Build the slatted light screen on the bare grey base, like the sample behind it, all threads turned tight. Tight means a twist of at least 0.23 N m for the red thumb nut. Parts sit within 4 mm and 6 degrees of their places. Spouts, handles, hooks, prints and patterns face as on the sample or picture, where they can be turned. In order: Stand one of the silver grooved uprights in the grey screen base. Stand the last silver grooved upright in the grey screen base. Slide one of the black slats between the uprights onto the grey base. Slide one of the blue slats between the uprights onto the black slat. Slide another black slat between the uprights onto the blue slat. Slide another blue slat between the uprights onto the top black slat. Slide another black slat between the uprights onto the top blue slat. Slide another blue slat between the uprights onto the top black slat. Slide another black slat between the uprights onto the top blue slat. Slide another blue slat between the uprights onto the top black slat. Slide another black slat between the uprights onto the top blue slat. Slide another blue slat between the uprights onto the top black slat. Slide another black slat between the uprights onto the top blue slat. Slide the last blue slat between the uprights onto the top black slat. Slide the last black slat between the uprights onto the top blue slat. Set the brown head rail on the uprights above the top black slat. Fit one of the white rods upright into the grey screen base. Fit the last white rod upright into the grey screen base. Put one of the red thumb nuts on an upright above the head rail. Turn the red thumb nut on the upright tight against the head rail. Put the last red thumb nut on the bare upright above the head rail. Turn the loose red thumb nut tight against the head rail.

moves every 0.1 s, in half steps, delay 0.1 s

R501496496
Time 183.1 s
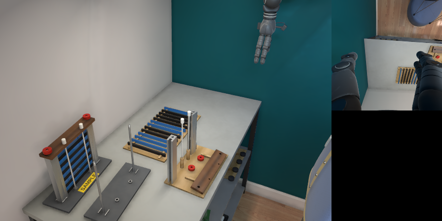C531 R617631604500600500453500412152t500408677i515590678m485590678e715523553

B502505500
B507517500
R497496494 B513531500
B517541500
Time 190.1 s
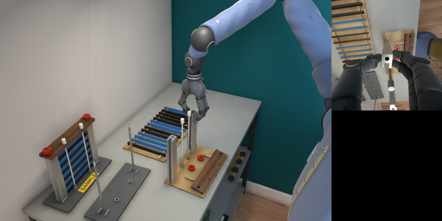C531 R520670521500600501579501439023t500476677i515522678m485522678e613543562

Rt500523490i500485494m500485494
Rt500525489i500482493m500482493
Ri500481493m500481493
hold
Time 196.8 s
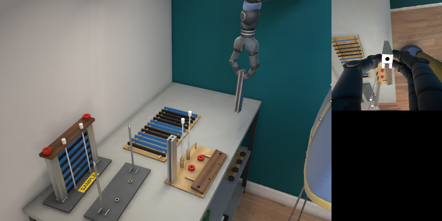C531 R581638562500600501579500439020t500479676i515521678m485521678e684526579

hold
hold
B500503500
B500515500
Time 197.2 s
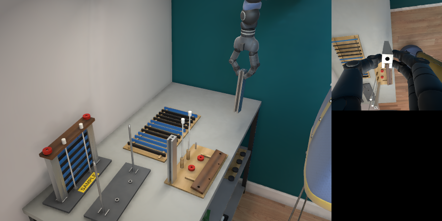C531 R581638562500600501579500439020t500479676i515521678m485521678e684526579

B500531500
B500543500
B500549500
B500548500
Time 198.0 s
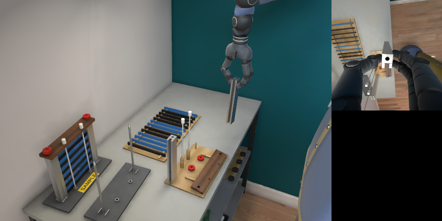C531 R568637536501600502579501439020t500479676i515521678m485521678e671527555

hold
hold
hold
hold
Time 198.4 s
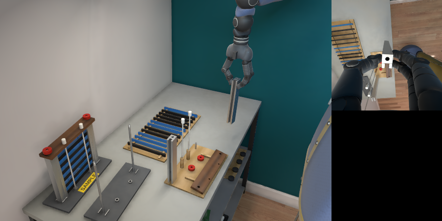C531 R569639539500600501579500439020t500479676i515521678m485521678e671527555

hold
hold
hold
hold
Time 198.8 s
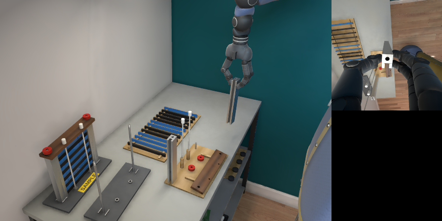C531 R568638537500600501579500439020t500479676i515521678m485521678e670526555

hold
hold
hold
R504494497t500523490i500480492m500480492
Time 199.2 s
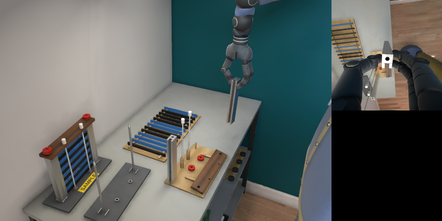C531 R568638538500600501579500439020t500479676i515521678m485521678e670526555

hold
R504496497
R504496497500502500500e512508500
R506494497e512508498
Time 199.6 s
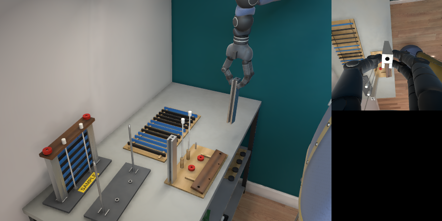C531 R569638538500600501579500439020t500479676i515521678m485521678e671527555

R506494497500502500500e518510499
R506494497e516512499
R506496499498502500500e514510497
R508496498e520514498
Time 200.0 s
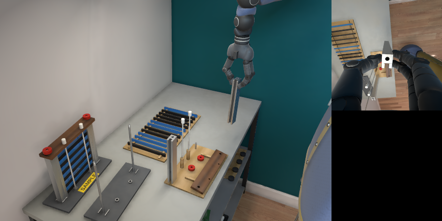C531 R570638538500600501578501438020t500479676i515521678m485521678e673527554

R506496497500502502500e516514497
R507496497500502502500e518514497
R507496497e518514497
R507496497498502500500e516514497
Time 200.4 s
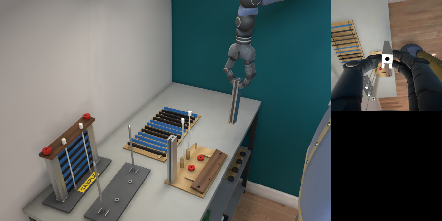C531 R571639538499600500577501437020t500479676i515521678m485521678e675528554

R507496497498504500500e516514497
R507496497e520518498
R507498497500502502500e520518496
R509498494498504502500e519518494
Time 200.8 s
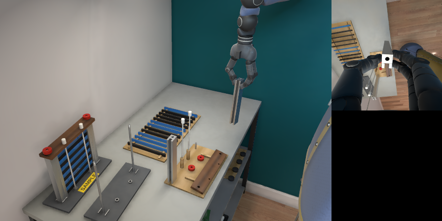C531 R573639538499600499576500435020t500479676i515521678m485521678e678529553

R509498492e522520496
R507500493498502502500e520522496
R507500493498502502500e522520496
R506500491498504502500e520524496
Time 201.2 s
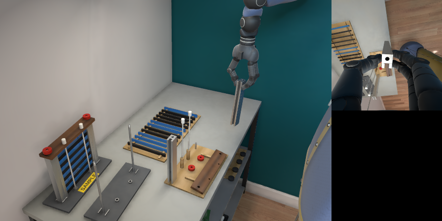C531 R575640537497600498575501433020t500479676i515521678m485521678e681531552

R506502489498504502500e516534497
R504504487498502502500e520548500
R502504487498502502500e516556501
R499504486498502502500e519568502
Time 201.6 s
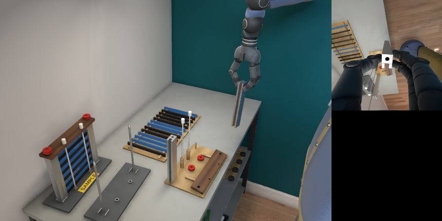C531 R576641536495600496573501432020t500479676i515521678m485521678e685537552

R497504486498502502500e513570502
R497502486e507562503
R495500487498500500500e502536502
R493502487498500500500e502520502
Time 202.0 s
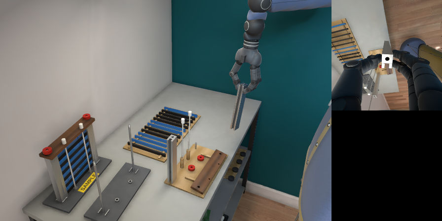C531 R576643534493600495572501431020t500479676i515521678m485521678e687550552

R493502485498500500500e502514502
R490502482498500502500e502514502
R488504478498500502500e502512502
R488504480498500502500e500506500
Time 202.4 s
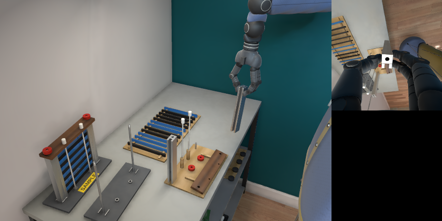C531 R576644532493600493572501431020t500479676i515521678m485521678e687556552

R493502485498500500500e502496500
R492496489498500502500
R490496492
R492496491
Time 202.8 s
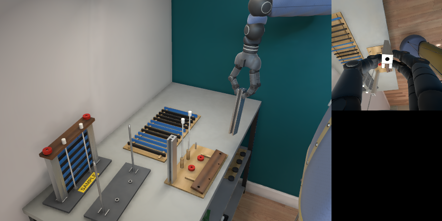C531 R574646529491599492572501431020t500479676i515521678m485521678e687556552

R490498490
R487500484498498502500e494528503
R481502477496498503500e491516506
R481500477498498502500
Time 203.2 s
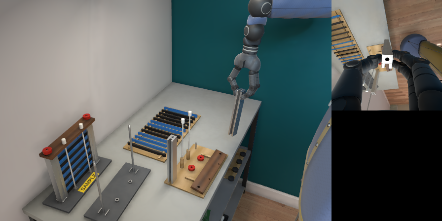C531 R573647527490599491572501431020t500479676i515521677m485521678e686563553

R483500477498498502500e493488505
R490498478498498500500
R490500478498496500500e497478505
R483500477496496503500e495484505
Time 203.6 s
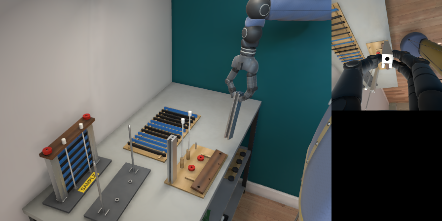C531 R570648524489599490573501432020t500479676i515521677m485521678e683566554

R482498479497496505500e494488503
R481498475e494496503
R481496475496496503500e494498503
R484496479496496503500e494494503
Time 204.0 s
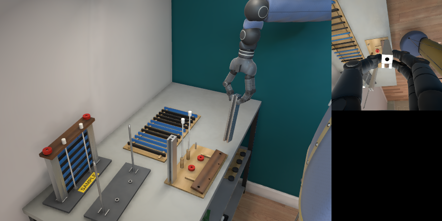C531 R567649521488598488575501433020t500479676i515521677m485521678e680566555

R486496480496496503500e494492503
R486494480498496502500e494492503
R486494480498496502500
R486494482496496503500
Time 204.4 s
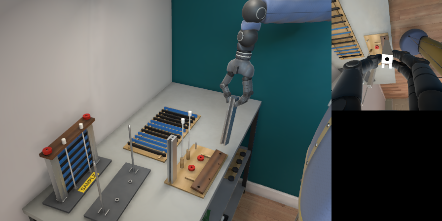C531 R563649517486598486576501436020t500479676i515521677m485521678e677566556

R486496482496496503500
R487494484498496502500e496492503
R486494482498496502500e493488503
R486492482498496502500e494488503
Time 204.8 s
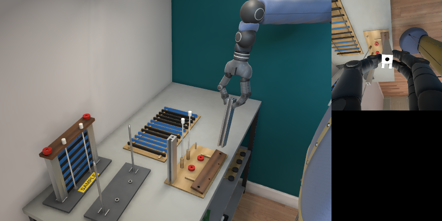C531 R560649513486598484578501438020t500479676i515521677m485521678e674568557

R489492484498496502500
R489492486498496502500
R489494486498496502500
R491494487e498494500
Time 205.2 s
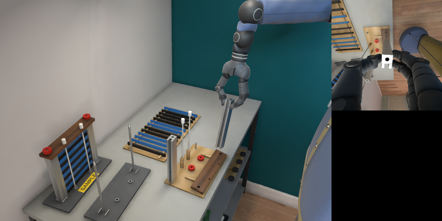C531 R557648510485597482580502440020t500479676i515521677m485521678e671567558

R491492487498498502500e502488500
R491492487496496503500e502488500
R492494489e502494500
R494492491498498502500e502492500
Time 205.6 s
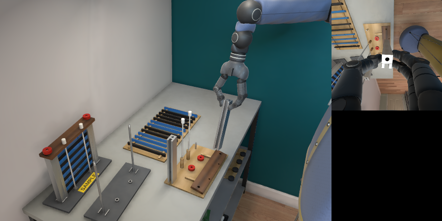C531 R555648508484597480582502442020t500479676i515521677m485521678e669566559

R494492491498498502500e502492500
R494492489e504494499
R494492491498498500500e500496500
R496492491e504494499
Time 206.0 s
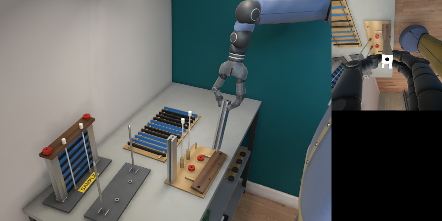C531 R553648507484596479582502443020t500479676i515521677m485521678e668565559

R497492493498498502500e504492499
R497494493e506494499
R498494492500498502500e504496499
R499494494500498500500e504498499
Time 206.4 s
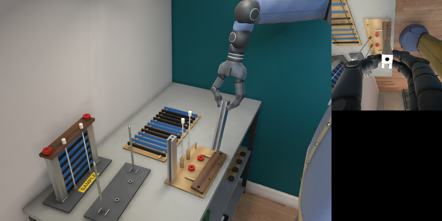C531 R552647506483596478583502445020t500479676i515521677m485521678e666565560

R499494496498498500500e506494499
R499494496
R499492496
hold
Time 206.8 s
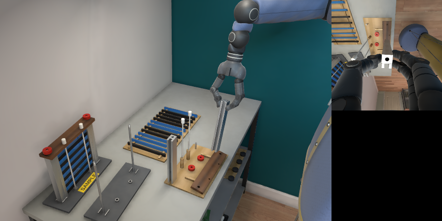C531 R552647505484596478584501446020t500479676i515521677m485521678e666564560

hold
R501496496
hold
hold
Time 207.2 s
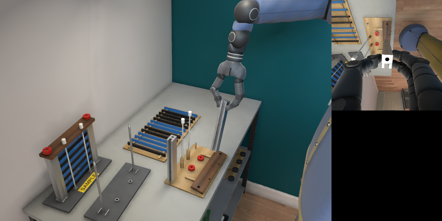C531 R552647505484596477584502446020t500479676i515521677m485521678e666564560

hold
hold
hold
R499496496
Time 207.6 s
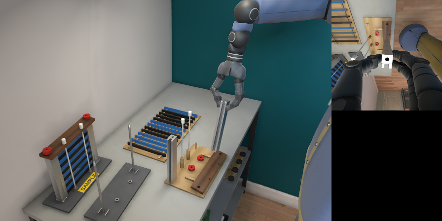C531 R552647505484596477584502446020t500479676i515521677m485521678e666564560

hold
hold
R501494496
hold
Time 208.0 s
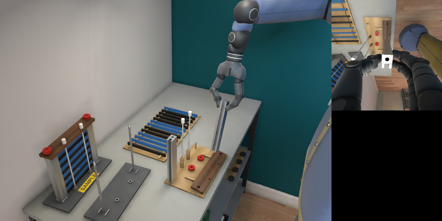C531 R551647505484596477584502446020t500479676i515521677m485521678e665564560

R499492494
R490482482502498500500
R480470469504498499500
R475464464504498497500
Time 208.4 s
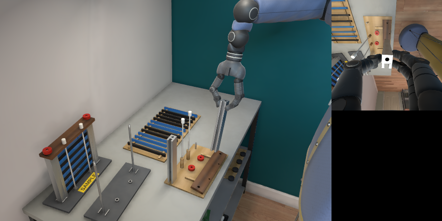C531 R551646503484596478584502446020t500479676i515521677m485521678e663564560

R477464466504498497500
R479466465504496497500
R479466465504496497500e449478510
R477466466504498497500e449460510
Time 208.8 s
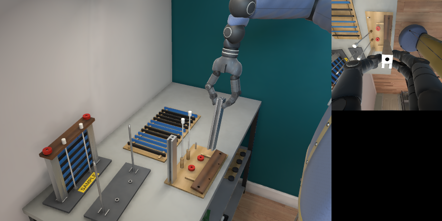C531 R545639497486597481585502448020t500479676i515521677m485521678e651565563

R475462464504498497500e448454506
R475460464504496497500e448452504
R477462464504496497500e449456502
R473452465506496497500e441440499
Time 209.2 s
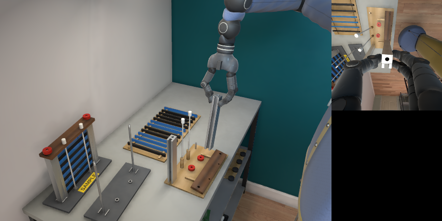C531 R540632489489598483587502450020t500479676i515521677m485521678e637556564

R469448465506496497500e436434494
R465438468506496497500e437426490
R466434470507496495500e438418487
R464424474507494495500e441408479
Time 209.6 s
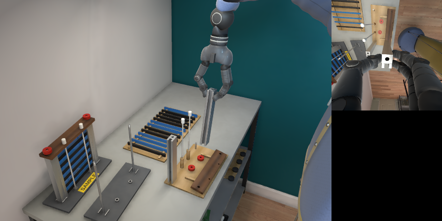C531 R534623483491599487588502452020t500479676i515521677m485521678e622541563

R461416479509494494500e444400474
R458412484509494494500e449394467
R455412486509494494500e452394460
R449418488507494495500e454398454
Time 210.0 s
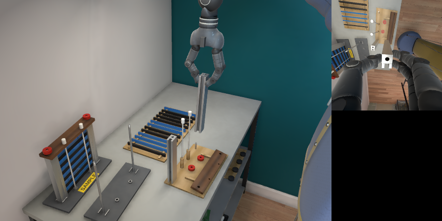C531 R525606480496600493590501456020t500479676i515521677m485521678e608519557

R437428490507494497500e456388443
R426442494507496497500e459382435
R414458500e458388429
R411474503504498499500t500522491i500481493m500479491e457400427
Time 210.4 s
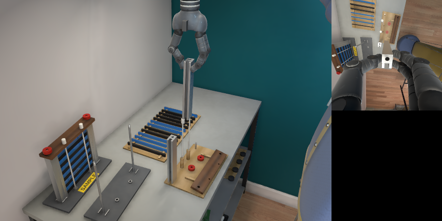C531 R510591478500600498592499460020t500479676i515521677m485521678e597494545

R408488508e449432438
R408498510e441474460
R406502510e436500474
R406502510e432508474
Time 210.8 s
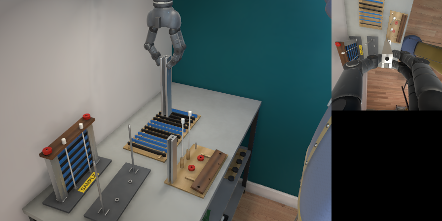C531 R490589481501600500592499460020t500479676i515521678m485520677e585478531

R408502508e432510473
R407502506e432512473
R413510505e432518474
R427520504e441522479
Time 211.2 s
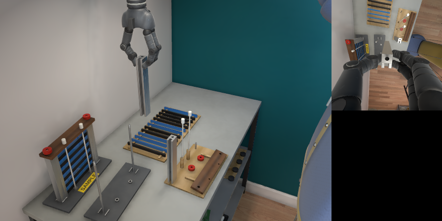C531 R469591483501600499592499460020t500479676i515521678m485520677e570479524

R451532501e456528492
R473540499e468532502
R491540498e480530510
R499536496e486528511
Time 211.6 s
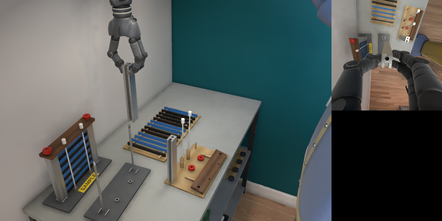C531 R459598484501600500592499460020t500478676i515521678m485520677e560483520

R501518496e491518508
R501504496e496508503
hold
hold
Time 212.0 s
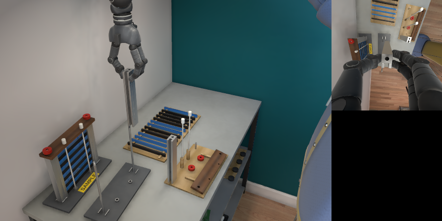C531 R459603484500600500592500460020t500478676i515521678m485520677e558486522

R492496502
R483500505502500500500
R479502508
R481502506504500501500
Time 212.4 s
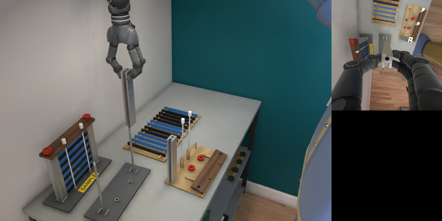C531 R457603485500600500592500460020t500478676i515521678m485520677e557486521

R487502505
R492502500
R498500498
hold
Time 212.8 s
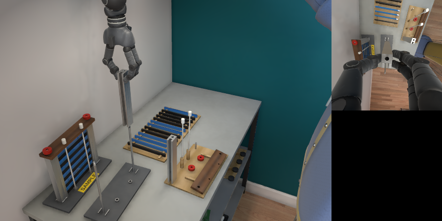C531 R454605487500600502592501460020t500478676i515521678m485520677e554487519

hold
hold
R499498496
R500502498
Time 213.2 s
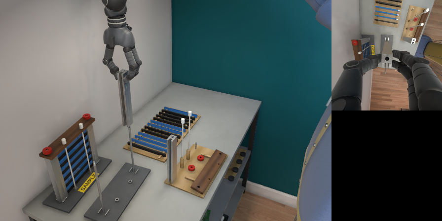C531 R454605487500600502592501460020t500478676i515521678m485520677e554487519

R502504498
R502502498
R501502496
R501502496
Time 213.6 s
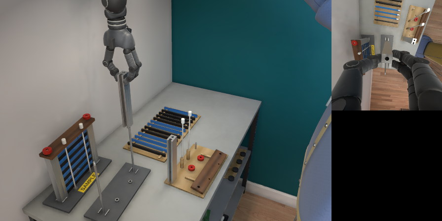C531 R454607487500600502592501460020t500478676i515521678m485520677e554488520

hold
R501496496t500523490m500481492
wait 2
R501502496
R501510496
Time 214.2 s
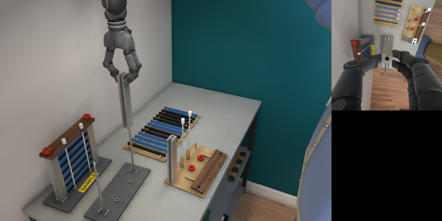C531 R454608487500600502592501460020t500479676i515521678m485520677e553489520

R502514498
R502510498
R501504496
hold
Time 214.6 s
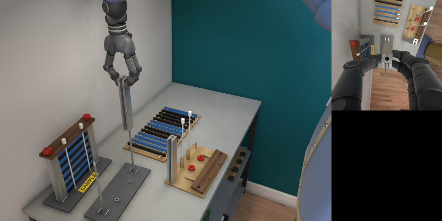C531 R454611487500600502592501460020t500479676i515521678m485520677e553491521

hold
hold
R501516496
R501542496e482526503
R502568498502500500500e477538507
